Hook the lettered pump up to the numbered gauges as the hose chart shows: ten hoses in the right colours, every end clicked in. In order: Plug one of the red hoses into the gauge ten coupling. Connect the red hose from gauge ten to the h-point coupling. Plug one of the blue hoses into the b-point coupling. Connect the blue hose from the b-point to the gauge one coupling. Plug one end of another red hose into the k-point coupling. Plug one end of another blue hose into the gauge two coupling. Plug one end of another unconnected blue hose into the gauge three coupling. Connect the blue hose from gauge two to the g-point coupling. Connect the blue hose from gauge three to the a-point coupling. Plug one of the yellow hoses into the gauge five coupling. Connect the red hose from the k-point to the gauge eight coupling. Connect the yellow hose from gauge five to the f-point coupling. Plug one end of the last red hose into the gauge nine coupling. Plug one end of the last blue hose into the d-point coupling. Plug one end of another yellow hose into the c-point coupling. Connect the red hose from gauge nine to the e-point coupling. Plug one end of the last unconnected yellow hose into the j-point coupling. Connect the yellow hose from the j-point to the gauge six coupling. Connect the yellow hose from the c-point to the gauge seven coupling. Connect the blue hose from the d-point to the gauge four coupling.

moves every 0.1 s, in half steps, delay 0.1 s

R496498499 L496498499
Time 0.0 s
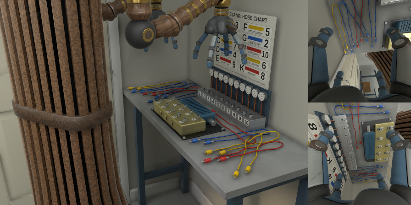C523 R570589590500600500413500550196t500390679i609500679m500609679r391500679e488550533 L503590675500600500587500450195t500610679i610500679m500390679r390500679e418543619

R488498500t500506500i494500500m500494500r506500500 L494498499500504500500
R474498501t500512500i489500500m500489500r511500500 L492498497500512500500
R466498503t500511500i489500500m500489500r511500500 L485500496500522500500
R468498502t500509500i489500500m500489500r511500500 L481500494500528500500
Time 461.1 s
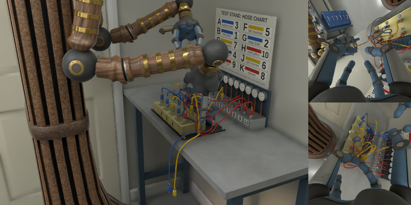C523 R540609540491571570599500513000t500491662i616500677m500509661r384500677e443566492 L537581576503568427441561554051t500536679i536500679m500464679r464500679e438570612

L494476501486486514500
L496478497485484512500
L496490486487484508500
L497504478489486506500
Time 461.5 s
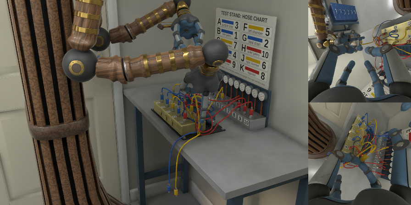C523 R540609540491571570599500513000t500491662i616500677m500509661r384500677e443566492 L537576575506560421430559539051t500536679i536500679m500464679r464500679e437570613

L498516468491488505500
L499526464494492503500
L501534462496496501500
L505538459
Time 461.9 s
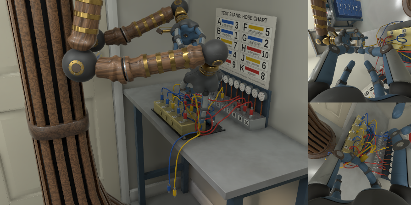C523 R540609540491571570599500513000t500491662i616500677m500509661r384500677e443566492 L537581568510556418425558531051t500536679i536500679m500464679r464500679e431570612

L505540459
L503538461
Rm500485486 L502534467
L500528472
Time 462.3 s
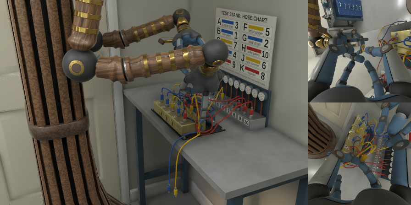C523 R540609540491571570599500513000t500491662i616500677m500509661r384500677e443566492 L538590559510556417425559530051t500536679i536500679m500464679r464500679e429570611

L499522478
L498516484
L499508490
L499504496
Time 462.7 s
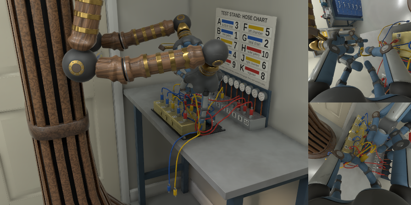C523 R540609540491571570599500513000t500491662i616500677m500509661r384500677e443566492 L539594554510556418425559530051t500536679i536500679m500464679r464500679e428570610

L498502498
hold
hold
hold
L498512486t500495500i495500500m500505500r506500500
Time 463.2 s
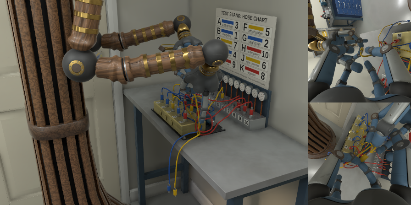C523 R540609540491571570599500513000t500491662i616500677m500509661r384500677e443566492 L539595554511556418425559530051t500536679i536500679m500464679r464500679e428570610

L498526472
L498528470t500495500r506500500
L497524474t500495500i495500500m500505500r506500499
L497520480t500495500i495500500m500505500r506500500
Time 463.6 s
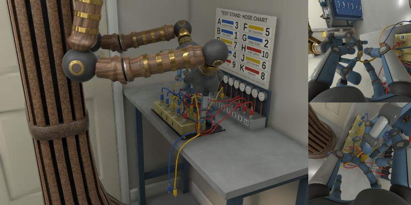C523 R540609540491571570599500513000t500491662i616500677m500509661r384500677e443566492 L539600548510556418425559530042t500530679i532500679m500469679r469500679e428570610

L498512486t500495500i495500500m500505500r506500500
L499504494t500495500i495500500m500505500r505500500
Lt500495500i495500500m500505500r506500500
Lt500495500i495500500m500505500r506500500
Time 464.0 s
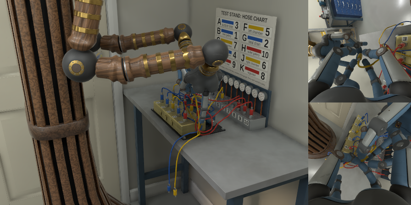C523 R540609540491571570599500513000t500491662i616500677m500509661r384500677e443566492 L539603545510556418425559530030t500524679i526500679m500475679r476500679e428570610

Lt500495500i495500500m500505500r506500500
Lt500495500i495500500m500505500r506500500
Lt500495500i495500500m500505500r506500500
Lt500494500i494500500m500506500r506500500
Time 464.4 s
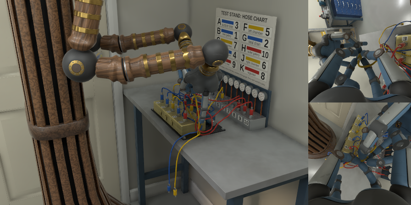C523 R540609540491571570599500513000t500491662i616500677m500509661r384500677e443566492 L539603545511556418425559530018t500518679i520500679m500480679r482500680e428570610

L496500501t500494500i494500500m500506500r502500499
Rt500505497 Lt500500499i494500499m500506499
Rt500506496m501484484 Lt500497499i498500499m500503499r505500498
Rt500508494m501481481 Lt500486492i483500489m500519488r521500488
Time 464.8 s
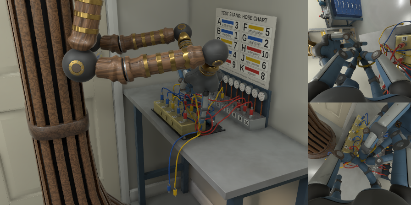C523 R540609540491571570599500513000t500491662i616500677m500509661r384500677e443566492 L539603546511556418425559530012t500516680i516500680m500484680r483500680e427570610

Rt500505497i499500500m501485486r502500500 Lt500477486i472500480m500530479r533500478
Rr501500500 Lt500476485i469500479m500532477r534500477
Li470500479
Ri501500500 Lt500478486i471500480
hold
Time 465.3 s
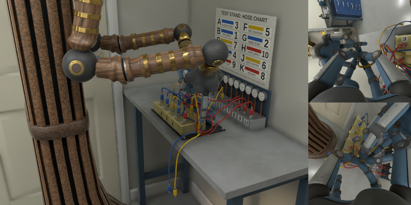C523 R540609540491571570599500513000t500490662i616500677m500509661r385500677e443566492 L539603545511556418425559530008t500513679i514500678m500485679r486499679e428570610

hold
Rt500503498m500492493
R498502500t500500501i499500500m500499500
Rt500499500m500501500
R497504496t500498500m500502500
R500514484t500497500m500503500
R502520467t500497500m500504500
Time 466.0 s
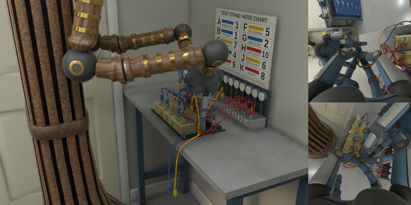C523 R540609540491571570599500513001t500489662i615500677m500510661r385500677e443566492 L539603545511556418425559530008t500513679i514500678m500485679r486499679e428570610

R506500451t500493500i513500494m500507501r487500494
R508476440i521500489m500507501r480500489
R506466441i517500490r477500486
R505468447i516500489r484500489
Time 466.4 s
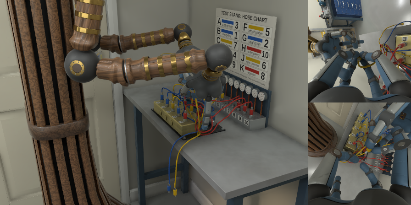C523 R542609529491570570599500513014t500483663i625500672m500516662r375500673e445567492 L539603545511556418425559530008t500513679i514500678m500485679r486499679e428570610

R503474459i513500490r488500491
R502482471r492500494 Lm499532477r532502477
R500488486i506500495
R497494494r498500498
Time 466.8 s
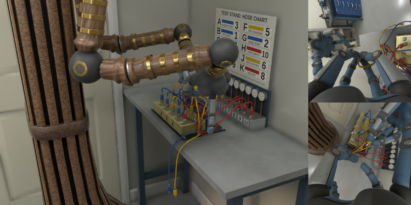C523 R543604520491571570599500513017t500481663i643500660m500518662r356500660e448567492 L539603545511556418425559530008t500513679i514500678m500485679r486500679e428570610

Rr499500499
Ri501500499r497500498
R498498502
Rr498500498
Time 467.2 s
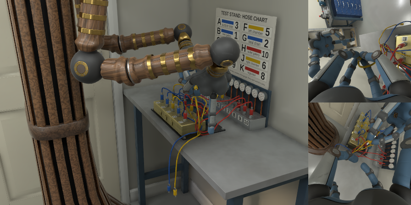C523 R543603519491571570599500513017t500481663i645500658m500518662r356500659e449568492 L539603545511556418425559530008t500513679i514500678m500485679r486500679e428570610

L498498502500498500500
L503496506503492504500
L506496511505486507500
L510496517505480509500
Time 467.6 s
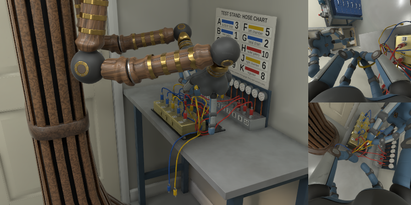C523 R543603519491571570599500513017t500481663i646500658m500518662r354500657e449568492 L540603546512556418423558528008t500513679i514500678m500485679r486500679e427570610

L515496520506474511500
L515494522508470513500
L515494522508468515500t500475483i468500477m498535474r536501474
L517496522508468515500t500472481i464500473m499539470r540501470
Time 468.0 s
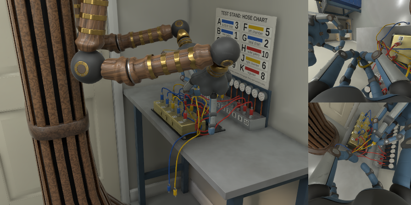C523 R543603519491571570599500513017t500481663i646500658m500518662r354500657e449568492 L543602550521562424414549516008t500513679i514500678m500485679r486500679e425570609

L517494522510470515500t500470478i461500469m499542465r543501465
L517494522510470515500
L519494522508470513500
L519496524508470513500
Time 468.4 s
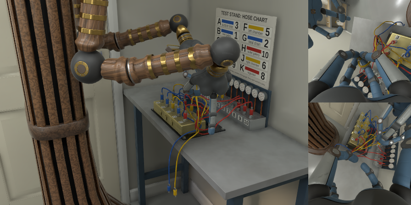C523 R543603519491571570599500513017t500481663i646500658m500518662r354500657e449568492 L548602555530570435407538497007t500513679i514500678m500486679r486500679e424570609

L518496526508468515500
L518498526510468515500
R496498501 L520500528510470515500
L522500529508470515500
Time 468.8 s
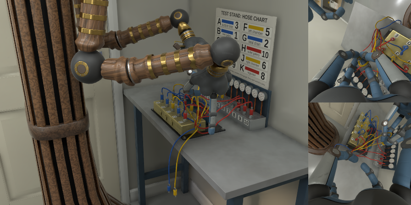C523 R543603519491571570599500513017t500481663i646500658m500518662r354500657e449568492 L553602561536577448407528477007t500513679i514500678m500486679r486500679e427570609

L522502531508470513500i461500468m500541466r543500464
L523506533510470513500
L525506535510470515500
L525508537508470515500
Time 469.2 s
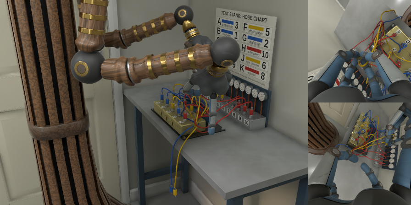C523 R543603519491571570599500513017t500481663i646500658m500518662r354500657e449568492 L559603568538584462412520457007t500513679i514500678m500486679r486500679e433570609

L526512541508470515500
L528516545510470515500
L531516548510470515500
L531518550508470515500
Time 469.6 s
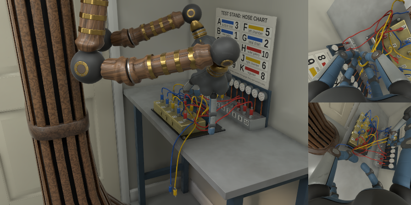C523 R543603519491571570599500513017t500481663i646500658m500518662r354500657e449568492 L566606577535591476422513438007t500513679i514500678m500486679r486500679e442569609

L531522552508468515500
L531524554510468515500
L531522554510470515500
L533522552508470513500
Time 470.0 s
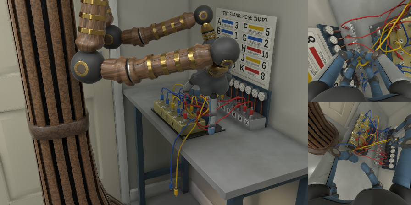C523 R543603519491571570599500513017t500481663i646500658m500518662r354500657e449568492 L573612589527596490438510422007t500513679i514500678m500486679r486500679e453567610

L533522552508470513500e558482496
L533530552510472513500
L532540546508474513500
L525552533505484507500
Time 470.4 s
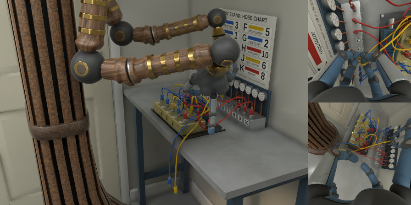C523 R543603519491571570599500513017t500481663i646500658m500518662r354500657e449568492 L581619601518598502456509411007t500513679i514500678m500486678r486500679e466563610

L514560516
L503552506
L498534502500500498500
L496520501
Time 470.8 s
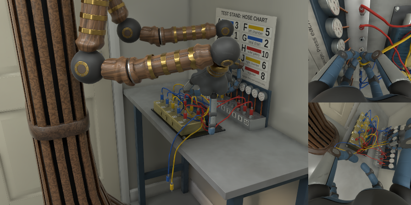C523 R543603519491571570599500513017t500481663i646500658m500518662r354500657e448568492 L586631605513599505463510408007t500513679i513500678m500486678r486500679e472560610

L498508500
L498502500
hold
hold
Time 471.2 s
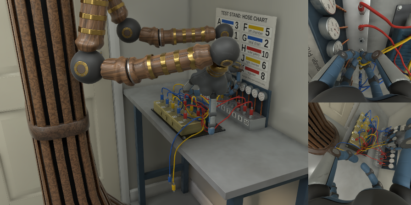C523 R543603519491571570599500513017t500481663i646500658m500518662r354500657e449568492 L586634605514599505463510408007t500513679i513500678m500486678r486500679e472560610

hold
L494508501500500500500
L494516501502500502500
L494516501
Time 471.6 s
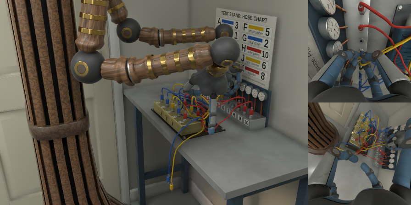C523 R543603519491571570599500513017t500481663i646500658m500518662r354500657e449568492 L585635605514599505463510408007t500513679i513500678m500486678r486500679e471560610

L496512501
L496512501
L498510500
hold
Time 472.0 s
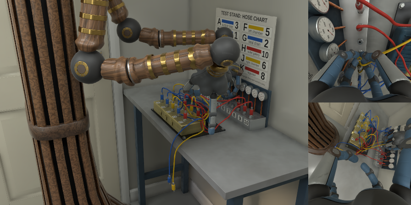C523 R543603519491571570599500513017t500481663i646500658m500518662r354500657e449568492 L585638605513599506463511408007t500513679i513500678m500486678r486500679e472560609

L496504503
hold
hold
L498508502
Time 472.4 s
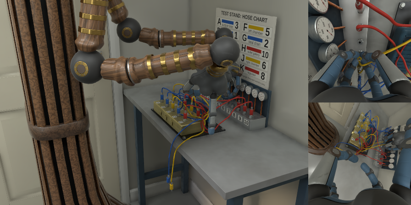C523 R543603519491571570599500513017t500481663i646500658m500518662r354500657e449568492 L585638605513599506463511408007t500513679i513500678m499486678r486500679e472560609

L500512502
L500514502
L499516504
L499518504
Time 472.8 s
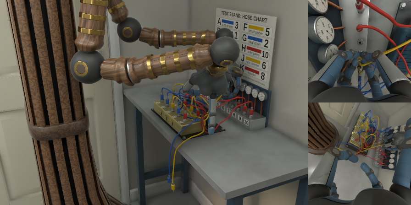C523 R543603519491571570599500513017t500481663i646500658m500518662r354500657e449568492 L585639605513599506463511408007t500513679i513500677m499486678r486500679e473560609

L498520502
L498516502
hold
hold
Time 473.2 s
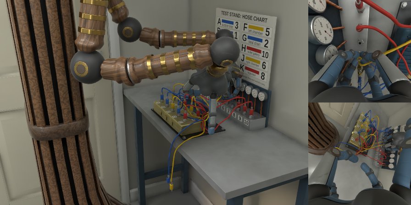C523 R543603519491571570599500513017t500481663i646500658m500518662r354500657e449568492 L585640605513599506463511408007t500513679i513500677m499486678r486500679e473560609

L498510502
L498504502
L498500502
L498496502
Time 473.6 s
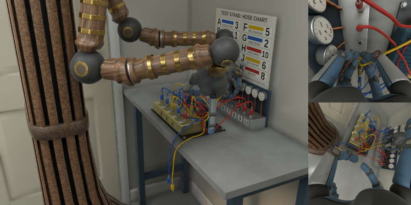C523 R543603519491571570599500513017t500481663i646500658m500518662r354500657e449568492 L585640605513599506463511408007t500513679i513500678m499486678r486500679e473560609

hold
hold
hold
L498496502
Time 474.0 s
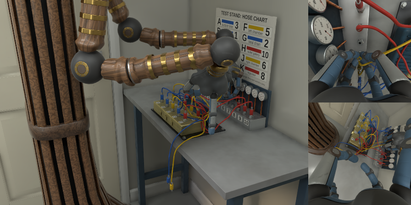C523 R543603519491571570599500513017t500481663i646500658m500518662r354500657e449568492 L585640605512599506463510408007t500513679i513500678m499486678r486500679e473560609

hold
hold
hold
hold
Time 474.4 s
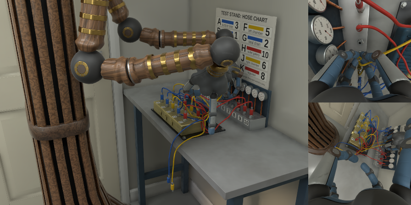C523 R543603519491571570599500513017t500481663i646500658m500518662r354500657e449568492 L585640605513599506463510408007t500513679i513500678m499486678r486500679e473560609

Re501500492
Re498498484
Re497498480
Re497498478
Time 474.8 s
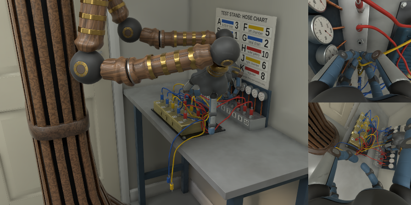C523 R543603519491571570599500513017t500481663i646500658m500518662r354500657e448567490 L585640605513599506463510408007t500513679i513500678m499486678r486500679e473560609

Re497498478
Re497496478
Re499496476
Re499496476
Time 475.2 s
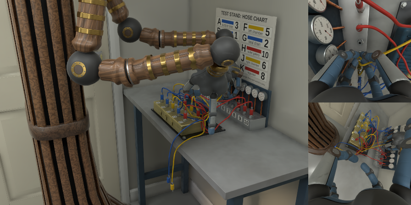C523 R543603519490571570599500513017t500481663i646500658m500518662r354500657e447567485 L585640605513599506463510408007t500513679i513500678m499486678r486500679e472560609

Re499496476
Re499496474
Re499494474
Rt500499500m500502500e498494472 Lm501541467
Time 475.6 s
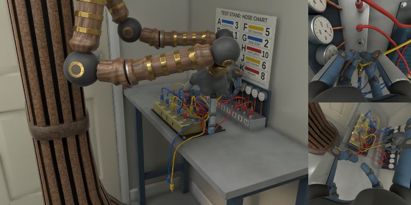C523 R543603519490571570599500513017t500481663i646500658m500518662r354500657e446566480 L585640605513599506463510408007t500513679i513500678m499486678r486500679e472560610

R483502494506506499500t500498500e475486465 L498498502t500477483i468500475m501533474r536500472
R465508482512512496500e445476465 Lt500498494i492500491m501509490r511500489
R446512473518516496500 L498500502t500515499i516500500m501485499r485500498
R431516465524520495500 Lt500523501i522500502m501478501r478499500
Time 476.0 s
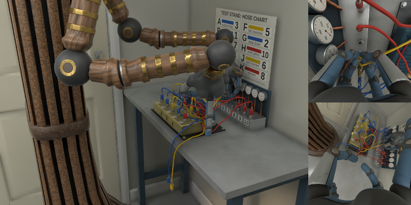C523 R540604517494568573600499509021t500480663i646500658m500520662r354500657e440562472 L585640605513599506463510408009t500514678i514500677m499486678r486501679e472560610

R424518462527524494500 L498486500t500523502i525499503m500475503r475499502
R422522462527524494500 L502472502t500513501i523498503m501477503r478499502
R429530467527524494500 L504456503t500505500i518497502m503482502r485500501
R434540473527524494500 L504438503i514496502m504486502
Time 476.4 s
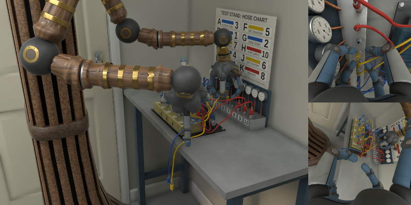C523 R524607509510553584600494492021t500479663i646500658m500520663r354500657e418553473 L584638605514599507463511408051t500538678i533503677m497466677r463500678e471561609

R443552481527522494500e458476516 L498422500498502502500i509496501m504491502r496500501
R450562489526522495500e474482499 L490412497498504500500t500499500i505495501m504495501r500500501
R461570495524520497500e495498505 L476408489496510499500t500498500i501497501m504499501r506500500
R470572504520518497500e511510509 L461410479495518493500t500497500i493500500m500507500r508500500
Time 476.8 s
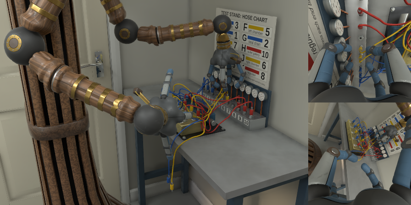C523 R513618505527533590596493473021t500479663i646500658m500520663r354500657e408547477 L584622605516599506461511408065t500539679i546499679m501454679r455500679e469562610

R479574511516514496500e524518513 L454416476492526489500i490502500m498509500r508500500
R484574514514514496500e533526520 L452426474490530489500i491502499m498509499
R490572515512512498500 L454432474490532487500
R492572517512512498500 L454434474492532487500
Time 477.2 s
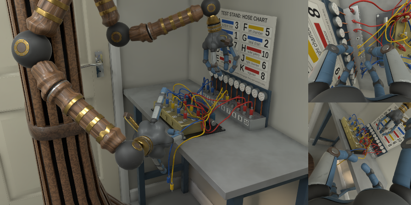C523 R509634507540518590592495461021t500479663i646500658m500520663r354500657e413551481 L575603599524597497446511416055t500536679i538499679m500462679r463500679e459565610

R490574517514512498500 L454434474492532487500
R490574515512512498500e563532506 L454434474490532487500
R492564513510510499500e560528496 L454436474490532487500
R491550509508508501500e556524499 L456438476490534485500
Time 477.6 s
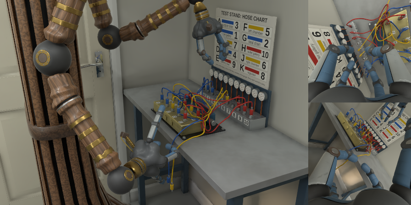C523 R507651510549507587587498451021t500479663i646500658m500520663r354500657e427559484 L566588593533593484429513431052t500536679i536500679m500464679r464500679e449568611

R493530505504504501500e534514501 L461444479490534485500
R495510505e510502501 L465452482490532487500
Re496498499 L470460486490532487500
R498500500498500500500 L474466487490532485500
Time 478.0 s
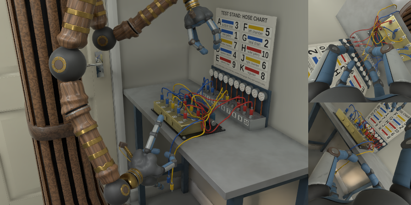C523 R507658512552503585585500448021t500479663i646500658m500520663r354500657e435563484 L558576588537588470416518449052t500536679i536500679m500464679r464500679e444569611

L479470491490532485500
L481472492490532485500
R498498500 L483476492490532485500
L485480494490532485500
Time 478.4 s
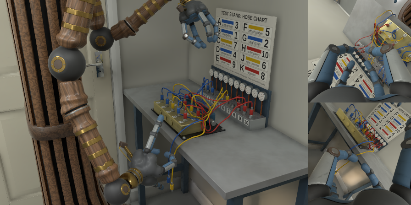C523 R507658512552503585585500448021t500479663i646500658m500520663r354500657e435563483 L554569585538581454408525469052t500536679i536500679m500464679r464500679e441569612

L485480494492532485500
L485480494492532485500
L487480496490532485500
L487482496490532485500
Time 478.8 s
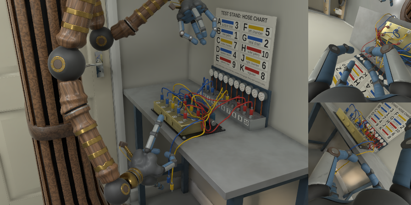C523 R507658512552503585585500448021t500479663i646500658m500520663r354500657e435563483 L551564583534573441407535490052t500536679i536500679m500464679r464500679e441569613

L487482494490532485500
L487480494490532485500
L487482494492532485500
L487482494492530485500
